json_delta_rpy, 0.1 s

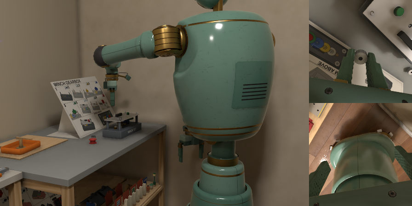R 283 -39 683, 0 0 -100, 0 -100 0, 110. L 584 253 940, 1 0 -100, -92 40 0, 21. Base. Camera -1004 871 1202, 87 -47 -15, -48 -88 0

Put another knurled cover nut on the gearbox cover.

{"left": {"position": {"x": -8.8, "y": -16.7, "z": -3.6}, "rotation": {"roll": -0.1, "pitch": 0.2, "yaw": 5.1}, "grip": 0.00}}
